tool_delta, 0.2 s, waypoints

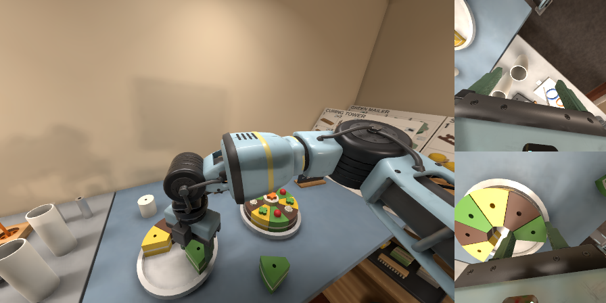R -74 365 230, -1 100 0, 91 1 -42, 59. L -363 224 52, 1 100 -1, -62 0 -79, 110. Base. Head -16 25. Camera 418, 0 42 91, 100 0 0

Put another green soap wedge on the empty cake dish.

R500500501500500500515 L500500500 B500500500 E500500
